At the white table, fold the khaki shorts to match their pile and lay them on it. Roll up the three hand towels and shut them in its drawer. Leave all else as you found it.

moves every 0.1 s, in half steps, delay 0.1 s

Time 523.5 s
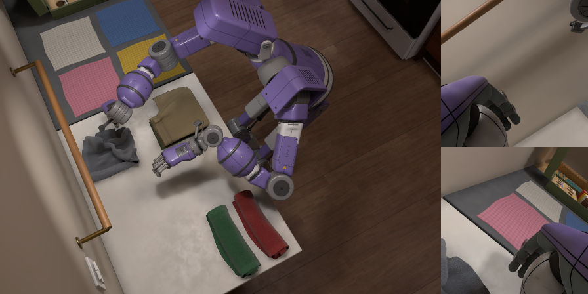C564 R394885464499600499444500583038t515520624i521573625m504574625r488574622e447838508 L451861404449583478574555539040t515480625i521426625m504425625r487425622e554862387

R498534501 L512492497496500505500
R500532500 L509494496498500504500
R500526500 L506496498e511492495
R500512500
L501500502498500501500
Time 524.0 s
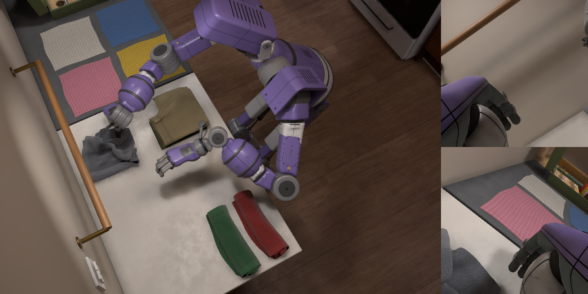C564 R393892464499600499445500583038t515520624i521573625m504574625r488574622e448841507 L453859403447581476572558538040t515480625i521426625m504425625r487425622e557861386

hold
L500500500
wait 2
R500506500
R500510500
R502516499
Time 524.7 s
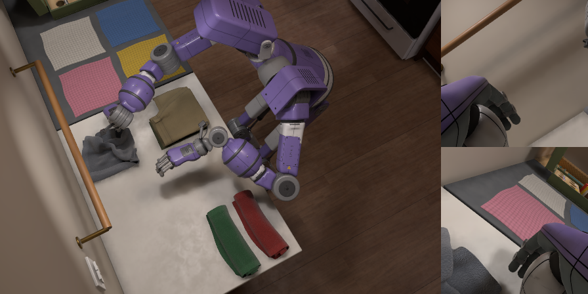C564 R393893464499600499445500583038t515520624i521573625m504574625r488574622e448842507 L453859403446581476572559537040t515480625i521426625m504425625r487425622e557861386

R502520499
R500524500
R500524500
R501520502
R501518502
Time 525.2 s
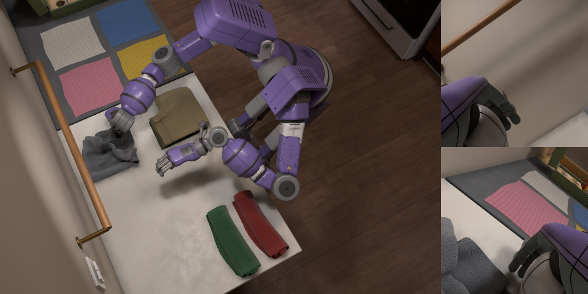C564 R394899464499600499445500583038t515520624i521573625m504574625r488574622e450844507 L453859403446581476572559537040t515480625i521426625m504425625r487425622e557861386

R500514500
R500510500
hold
hold
Rt500502500i500497500m500497500r500497500
R498502501t500505500i500495500m500495500r500495500
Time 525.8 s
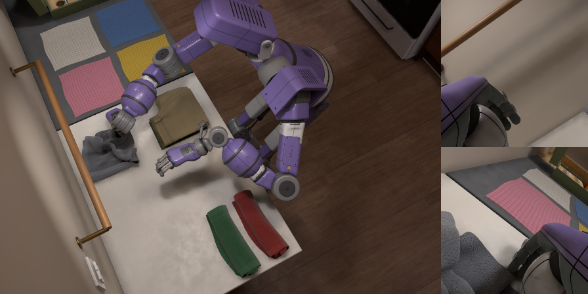C564 R394901464499600498444501583038t515521624i521573625m504573625r488574622e450845506 L453859403446581476572559537040t515480625i521426625m504425625r487425622e557861386

R498502504i500495500m500495500r500494500
R496500505t500505500i500495500m500495500r500494500
R494502506t500505500i500495500m500495500r500494500
R494502506t500505500i500495500m500495500r500494500
R496502505t500505500i500495500m500495500r500494500
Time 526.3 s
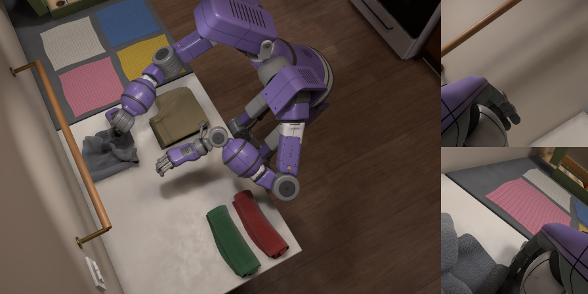C564 R393901465499600498444501583024t515526625i521565625m504565625r488565622e450845507 L453859403446581476572559537040t515480625i521426625m504425625r487425622e557861386

R496502505t500505500i500495500m500495500r500494500
R496502505t500505500i500495500m500495500r500494500
Rt500506500i500494500m500495500r500494500
R501504502t500506500i500494500m500495500r500494500
R500506500t500507500i500494500m500494500r500494500
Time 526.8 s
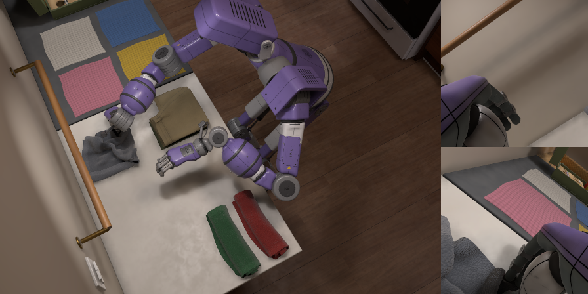C564 R392901466499600498445501583011t515532625i521557626m504558626r488555622e449845508 L453859403446581476572559537040t515480625i521426625m504425625r487425622e557861386

Rt500507499i500494499m500494499r500494499
Rt500503499i500493499m500494499r500494499
Ri500493499m500493499
hold
Rt501511497i499495498m501497498
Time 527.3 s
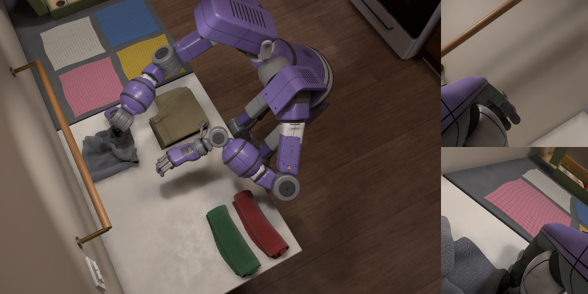C564 R392901466499600498445501583003t514532625i521550626m504551626r488547621e449845508 L453859403446581476572559537040t515480625i521426625m504425625r487425622e557861386

Rt503527490i498487494m501494496
Rt505541480i497479489m501490493
R501504502t507543477i498475487m501490494
Rt507541477
R500506500t507539478
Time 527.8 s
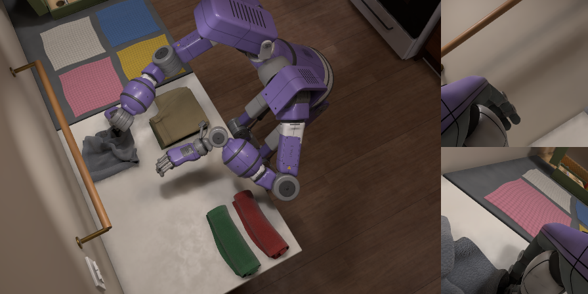C564 R392901466499600498445501583000t514542623i521550626m505548624r488547621e449845508 L453859403446581476572559537040t515480625i521426625m504425625r487425622e557861386

Rt507530482m500490495
hold
hold
hold
R502498499
R501492497
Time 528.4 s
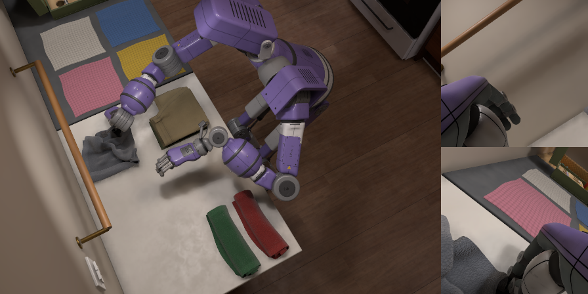C564 R392901466499600499445500583000t514547621i521548625m506549624r488547621e449845508 L453859403446581476572559537040t515480625i521426625m504425625r487425622e557861386

R501484497
R501476497
R502474499
R502474499
R501476497
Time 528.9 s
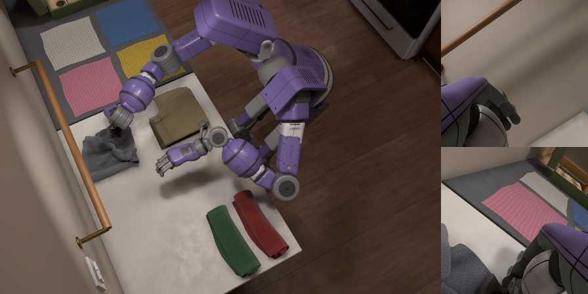C564 R393895466499600499445500583000t514547621i521548625m506549625r488547621e448843509 L453859403446581476572559537040t515480625i521426625m504425625r487425622e557861386

R499480498m499489494
R500486500
R500490500
Rt507530482i497479488r500504500
hold
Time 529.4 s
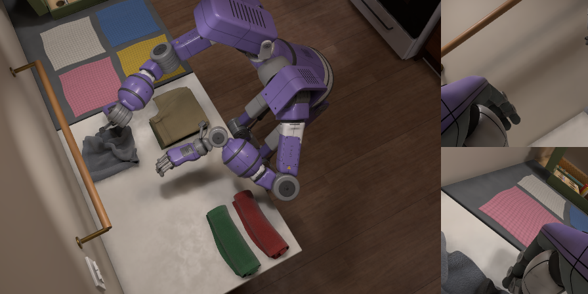C564 R393891465499600499445500583000t513547621i521547625m505549625r488547621e448842509 L453859403446581476572559537040t515480625i521426625m504425625r487425622e557861386

hold
R500500500500494500500t506524485i499485492m500493496r499503501
R502498499500488500500t503505495i501500498m499506500r499510501
R501496502500482500500t501482501i502516502m499516501r500514500
R501494502500476500500t501473502i503520502m499522503r500517500
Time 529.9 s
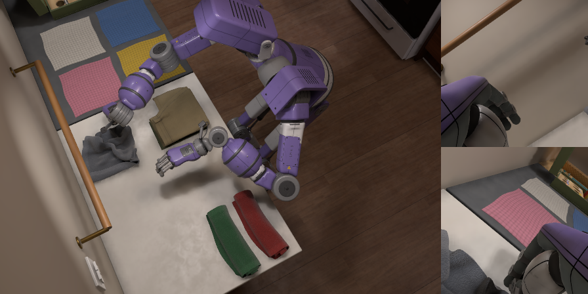C564 R393891465499600499436500577002t514541620i522556625m503559625r487561622e447842512 L453859403446581476572559537040t515480625i521426625m504425625r487425622e557861386

R500494500500472500500i502518502m499515501r500512500
R502494499502470499500t500486502i500511500m500508500r500507500
R502496499502470499500t500496501
R501498502500470500500i499502500m501501500
R501498502500470500500t501501501i499500500e490496538
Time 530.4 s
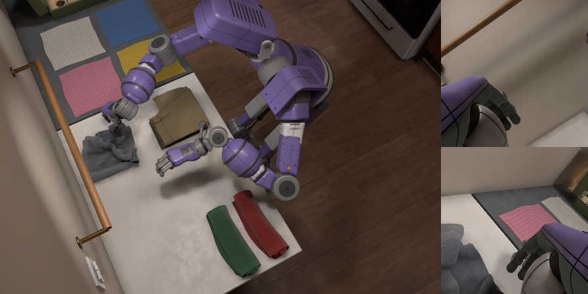C564 R393890465499600499419500559035t513521623i523572626m503571626r487571622e444843520 L453859403446581476572559537040t515480625i521426625m504425625r487425622e557861386

R502498499500470500500
R502498499500470500500
R500498500500470500500t501501500i499499499
R498498501500468500500
R500500500499468498500t501501500
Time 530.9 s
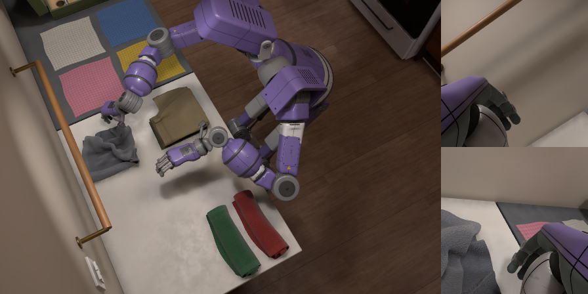C564 R393889465499600499406499533033t515522624i521570626m503571626r487571622e443843529 L453859403446581476572559537040t515480625i521426625m504425625r487425622e557861386

R502502499499468498500
R500502500500468500500
R500502500500466500500
R500504500500464500500e498492537
R500504500498464501500
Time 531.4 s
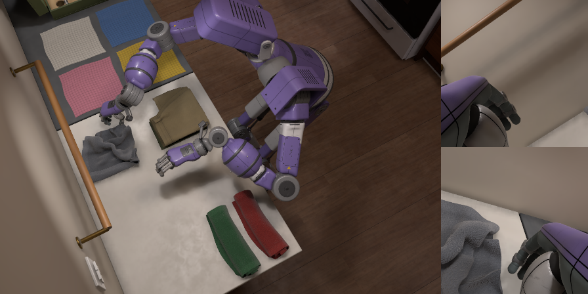C564 R394890465500600499400500502033t515523624i521570625m503571626r487571622e442842538 L453859403446581476572559537040t515480625i521426625m504425625r487425622e557861386

R500504500500464500500
R500508500499466498500
R500508500499468498500
R501508502500472500500
R500510500500476500500
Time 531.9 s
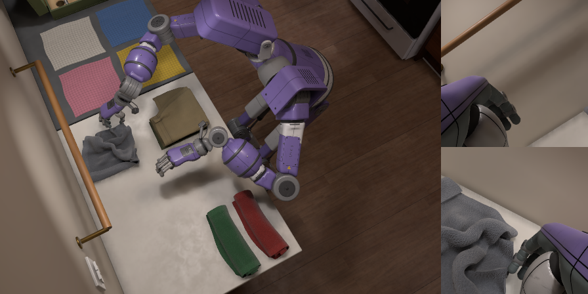C564 R394892465500600499404500471033t515523624i521570625m503571626r487571622e442842545 L453859403446581476572559537040t515480625i521426625m504425625r487425622e557861386

R500512500500478500500
R500514500500482500500
R502520499499486498500
R502526499499490498500
R500528500500492500500
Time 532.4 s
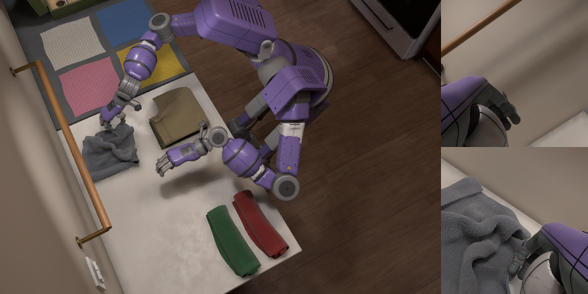C564 R394896465501600499410501456033t515523624i521570625m503571626r487571622e443844547 L453859403446581476572559537040t515480625i521426625m504425625r487425622e557861386

R500528500
R501522497498498501500
R501514497498498501500
R500508500
Ri500501500
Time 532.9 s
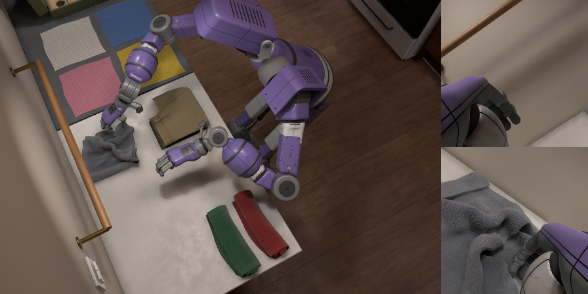C564 R394900465500600498411499454032t515523624i521570625m503571626r487571622e444846547 L453859403446581476572559537040t515480625i521426625m504425625r487425622e557861386

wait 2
Rt500504500i500497500m501494499r500495500
hold
R501508502m500494499r500495500
Rt500503500i500496500m500495500r500495500
Rt500503500m500496500r500495500
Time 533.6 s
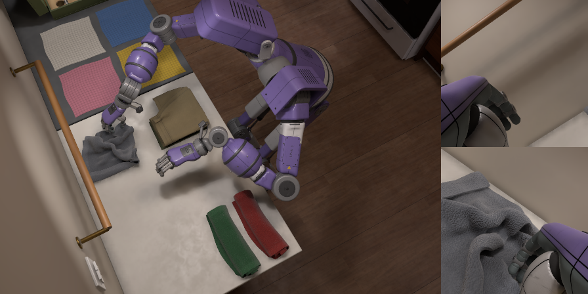C564 R394901465500600498411499454025t515527624i521568625m504564625r487565622e444846547 L453859403446581476572559537040t515480625i521426625m504425625r487425622e557861386

Rt500503500m500496500r500495500
Rt500504500i500496500m500495500r500495500
Rt500504500i500496500r500495500
Rt500504500i500496500m500495500r500495500
Rt500504500i500495500m500495500r500495500
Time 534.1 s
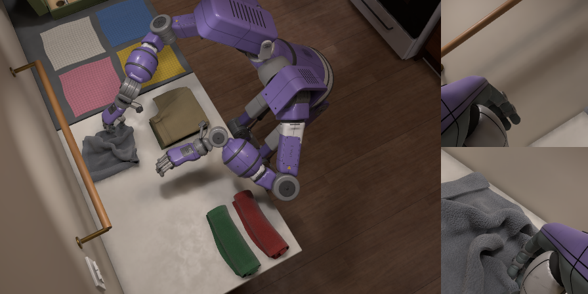C564 R394900465500600498411499454014t515531624i521564625m504558625r487557622e444846547 L453859403446581476572559537040t515480625i521426625m504425625r487425622e557861386

R501508502t500504500i500495500m500495500r500495500
Rt500504500i500495500m500495500r500494500
Rt500504500i500494500m500495500r500494500
Rt500505500i500494500m500495500r500495500
Rt500506500m500495500
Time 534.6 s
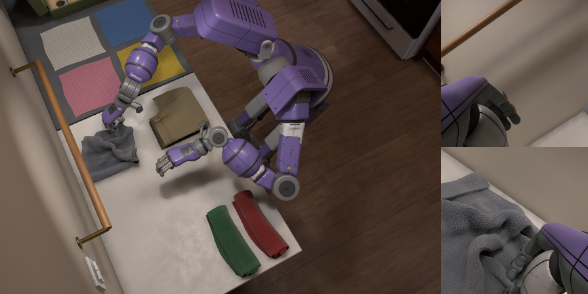C564 R393900465500600498411499454004t515535625i521559626m504550626r487548622e444846547 L453859403446581476572559537040t515480625i521426625m504425625r487425622e557861386

R504508502t500507499i500499499
Rt500504499i500496499m500497499
R501508502t502520493i499486496m501492496
Rt504534484i499478491m501488493
Rt507544475i498473487m502485491
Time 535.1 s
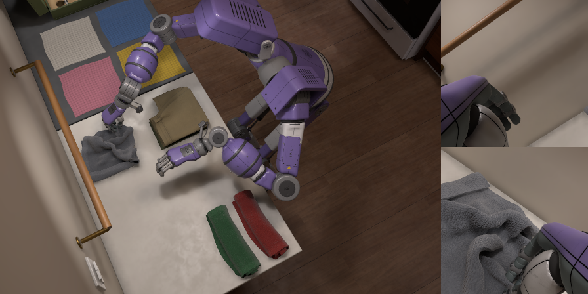C564 R394900465500600498411499454001t515536625i526553625m502551627r487547622e444846547 L453859403446581476572559537040t515480625i521426625m504425625r487425622e557861386

hold
Ri493479489
Ri496477488
hold
R499508503t507544475i497476488m504483490
hold
hold
Rm503482490
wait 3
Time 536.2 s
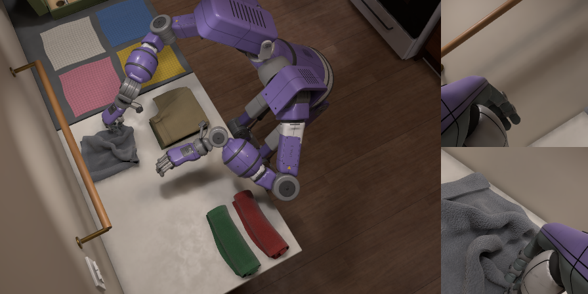C564 R394900464500600498412499453001t514537625i521553625m504552628r487547622e444846547 L453859403446581476572559537040t515480625i521426625m504425625r487425622e557861386

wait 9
R502502503
R502496503
R499488503
R498480501
R500474500
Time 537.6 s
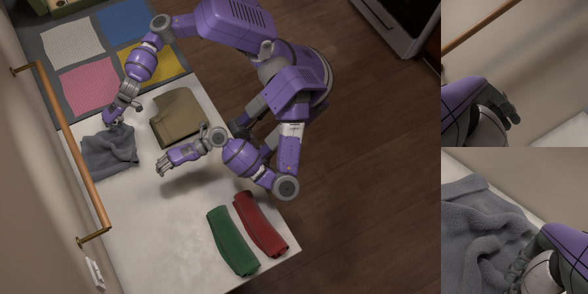C564 R394898465501600498411500454001t514537625i521553625m504552627r487547622e444845547 L453859403446581476572559537040t515480625i521426625m504425625r487425622e557861386

R500472500
R499474498
R500480500
R500486500
R500490500
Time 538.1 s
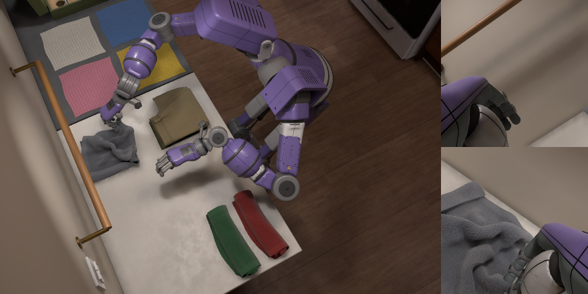C564 R394892465501600498411500454001t514537625i521553625m504552627r487547622e443843548 L453859403446581476572559537040t515480625i521426625m504425625r487425622e557861386

hold
hold
hold
R498488497500498500500
R498472494499496503500
R497456492497494507500
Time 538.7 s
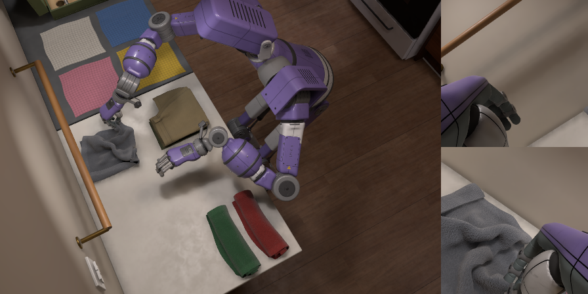C564 R394890464500600498412499453001t514537625i521553625m504552627r487547622e443842547 L453859403446581476572559537040t515480625i521426625m504425625r487425622e557861386

R498450489496492508500
R497440488494492509500e494474506
R498436487494490509500
R499436488494490509500
R502436489492490510500
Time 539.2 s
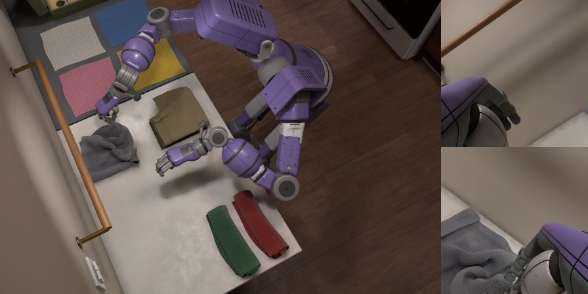C564 R393875461493600494416490446001t514537625i521553626m504552628r487547622e441836549 L453859403446581476572559537040t515480625i521426625m504425625r487425622e557861386

R504434488491490511500
R505436489492490510500t507544475
R508434490492490513500
R508436490490488514500e499478513
R508436490489488512500
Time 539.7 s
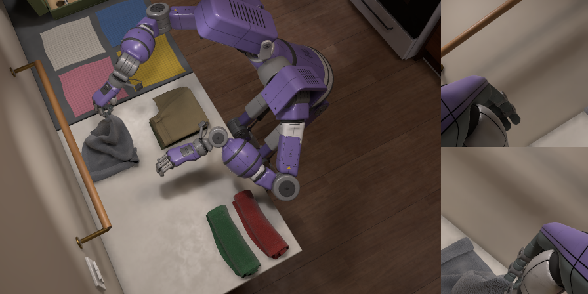C564 R394857458483597485423477440001t514537625i521554626m504552628r487547622e441831552 L453859403446581476572559537040t515480625i521426625m504425625r487425622e557861386

R508436490487488513500i498475487
R509434489486488514500
R509436489487488513500
R508436490487488513500
R508436490486488514500
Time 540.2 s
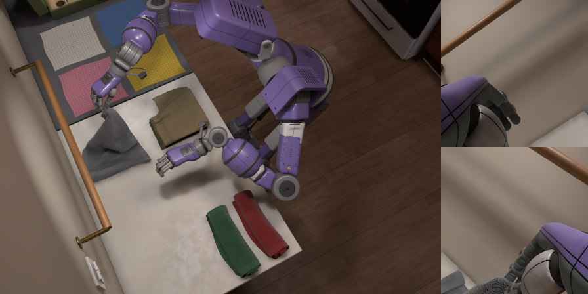C564 R396839454473592471434461436000t514538625i520554626m504552628r487547622e441828554 L453859403446581476572559537040t515480625i521426625m504425625r487425622e557861386

R507436488485488513500e500484507
R509436489486488512500
R508436490486488512500
R509434492486490512500
R509434492488490511500
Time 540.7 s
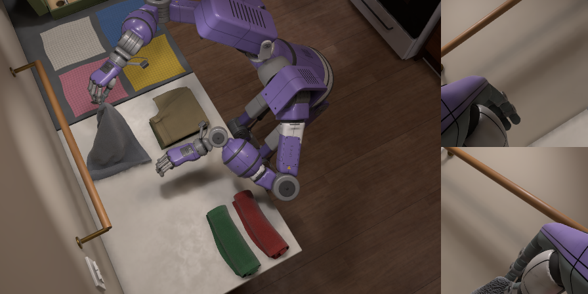C564 R397821451467584456447445435000t514538625i520555626m504552628r487547622e441824555 L453859403446581476572559537040t515480625i521426625m504425625r487425622e557861386

R510436493487488509500
R510436493485488510500
R511438495485490510500e501484504
R514438496487490509500
R514436496487490509500
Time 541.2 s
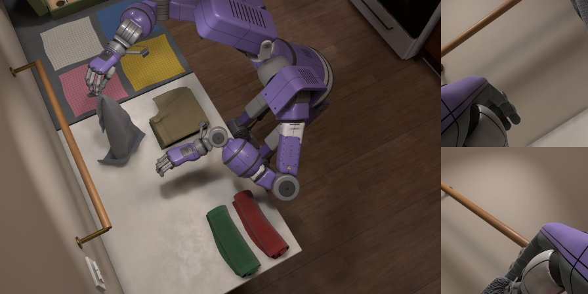C564 R400804449464574443459433438000t514538625i520555626m504552628r487547622e441820556 L453859403446581476572559537040t515480625i521426625m504425625r487425622e557861386

R514436496486490507500
R515438497486490507500
R513444498488490508500
R511456498492492506500
R506468498492496503500
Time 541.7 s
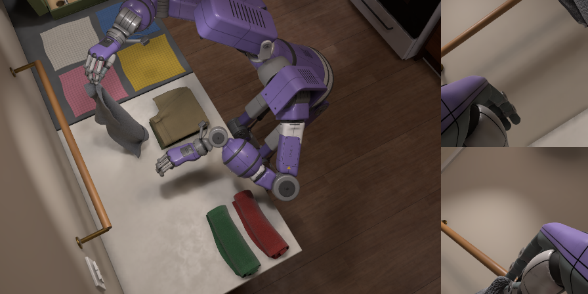C564 R404787447465565432469424443000t514539625i520555626m504552628r487547622e441817554 L453859403446581476572559537040t515480625i521426625m504425625r487425622e557861386

R504478499494498502500
R503488501
R503496501498498501500
hold
hold
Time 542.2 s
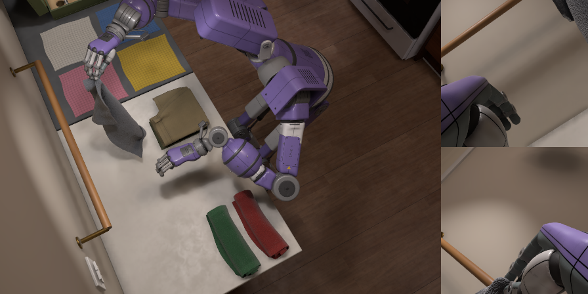C564 R405783447466562429472421445000t514539625i520555626m504553628r487547622e441817554 L453859403446581476572559537040t515480625i521426625m504425625r487425622e557861386

hold
hold
hold
hold
hold
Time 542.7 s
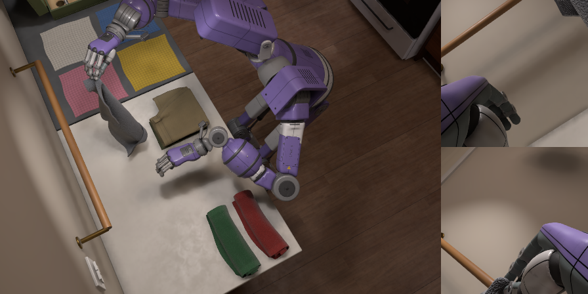C564 R405783447465562429472421445000t514539625i520555626m504553628r487547622e441817554 L453859403446581476572559537040t515480625i521426625m504425625r487425622e557861386

hold
hold
hold
hold
hold
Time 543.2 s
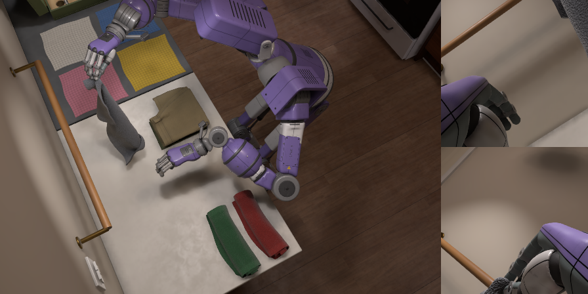C564 R405783447465562429472421445000t514539625i520555626m504553628r487547622e441817554 L453859403446581476572559537040t515480625i521426625m504425625r487425622e557861386

hold
hold
hold
hold
hold
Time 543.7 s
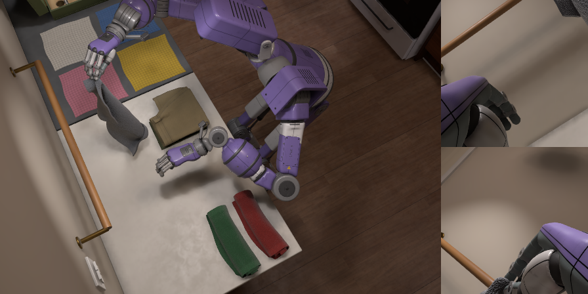C564 R405783447465562429472421445000t514539625i520555626m504553628r487547622e441817554 L453859403446581476572559537040t515480625i521426625m504425625r487425622e557861386

hold
hold
hold
hold
hold
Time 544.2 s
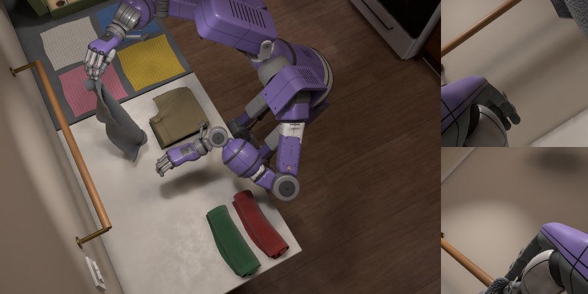C564 R405783447465562429472421445000t514539625i520555626m504553628r487547622e441817554 L453859403446581476572559537040t515480625i521426625m504425625r487425622e557861386

hold
hold
hold
hold
hold
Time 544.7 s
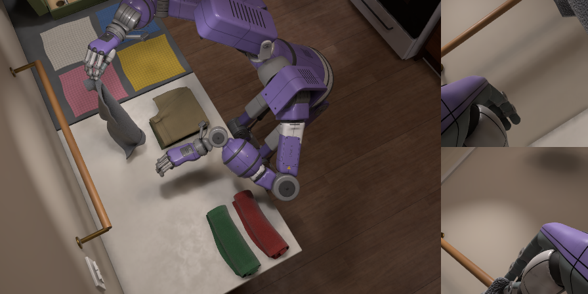C564 R405783447465562429472421445000t514539625i520555626m504553628r487547622e441817554 L453859403446581476572559537040t515480625i521426625m504425625r487425622e557861386

hold
hold
hold
hold
hold
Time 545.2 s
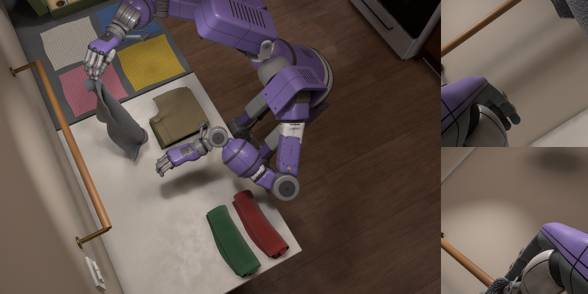C564 R405783447465562429472421445000t514539625i520555626m504553628r487547622e441817554 L453859403446581476572559537040t515480625i521426625m504425625r487425622e557861386

hold
hold
hold
hold
hold
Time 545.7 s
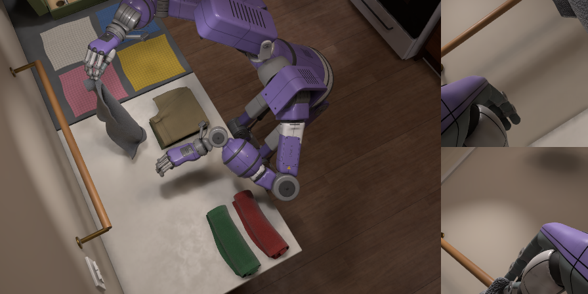C564 R405783447465562429472421445000t514539625i520555626m504553628r487547622e441817554 L453859403446581476572559537040t515480625i521426625m504425625r487425622e557861386

hold
hold
hold
L499494503499502503500t500505500i500495500m500496500r500495500
L497488507499506506500t500510500i500490500m500490500r500490500
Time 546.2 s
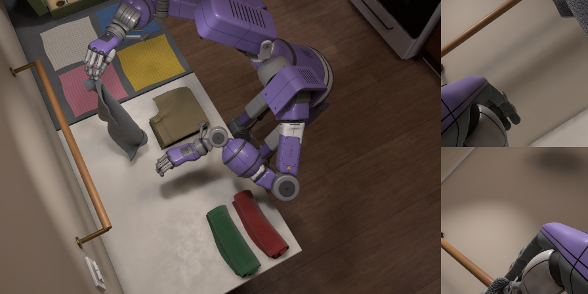C564 R405783447465562429472421445000t514539625i520555626m504553628r487547622e441817554 L453859403446581476572559537040t515480625i521426625m504425625r487425622e557861386

L497482509497510509500m500491500
L496476512495512511500
L494472513496514512500
L494470516494516513500
L494470516496516515500
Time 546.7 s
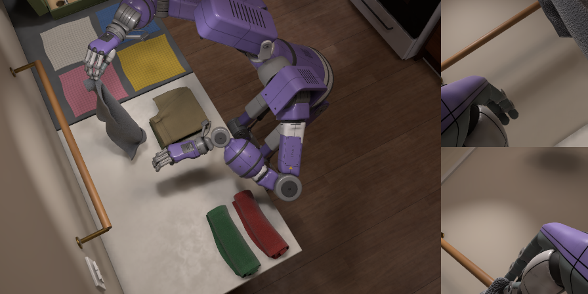C564 R405783447465562429472421445000t514539625i520555626m504553628r487547622e441817554 L451853406436574479569567528059t515490625i521416625m504416625r487415622e559860385

L494470516496514515500
L493474514494512513500
L493478512495512511500
L496484508497508507500
L499488506499506506500
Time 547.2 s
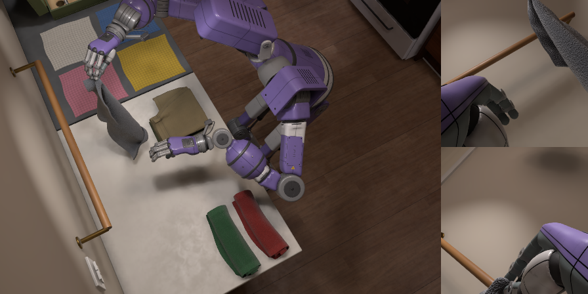C564 R405783447465562429472421445000t514539625i520555626m504553628r487547622e441817554 L449845410426565484563576516059t515490625i521416625m504416625r487415622e561859385

L499492503
hold
hold
hold
hold
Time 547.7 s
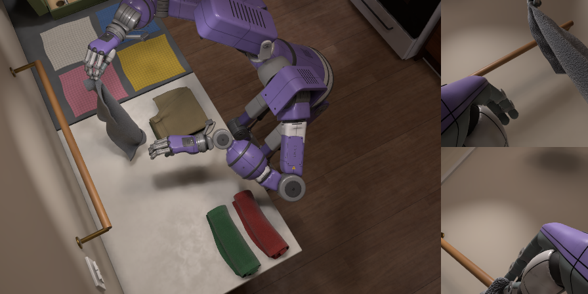C564 R405783447465562429472421445000t514539625i520555626m504553628r487547622e441817554 L449844411425564485563577515059t515490625i521416625m504416625r487415622e561859384

hold
hold
hold
hold
hold
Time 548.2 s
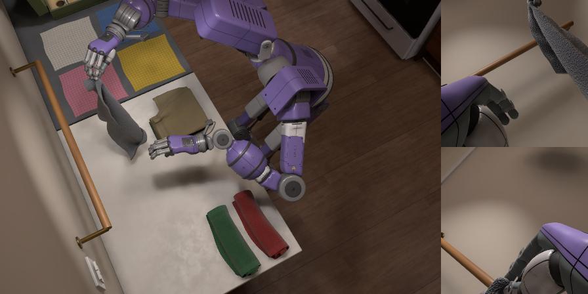C564 R405783447465562429472421445000t514539625i520555626m504553628r487547622e441817554 L449844411425564485563576515059t515490625i521416625m504416625r487415622e561859384

hold
hold
hold
hold
hold
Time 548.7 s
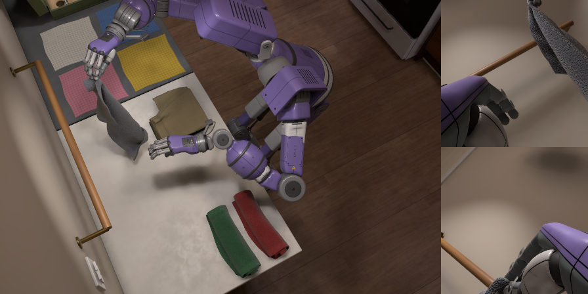C564 R405783447465562429472421445000t514539625i520555626m504553628r487547622e441817554 L449844411425564485563576515059t515490625i521416625m504416625r487415622e561859384

hold
hold
hold
hold
hold
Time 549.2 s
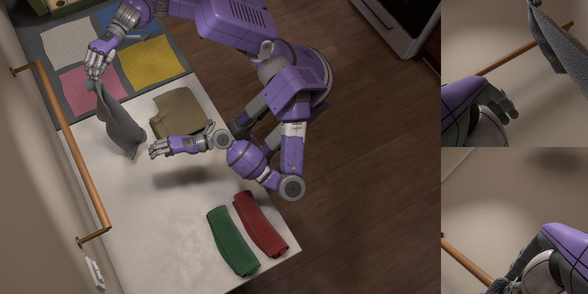C564 R405783447465562429472421445000t514539625i520555626m504553628r487547622e441817554 L449844411425564485563576515059t515490625i521416625m504416625r487415622e561859384

hold
hold
hold
hold
hold
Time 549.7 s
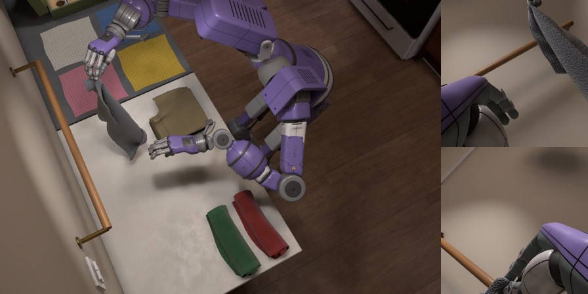C564 R405783447465562429472421445000t514539625i520555626m504553628r487547622e441817554 L449844411425564485563576515059t515490625i521416625m504416625r487415622e561859384

hold
hold
hold
hold
hold
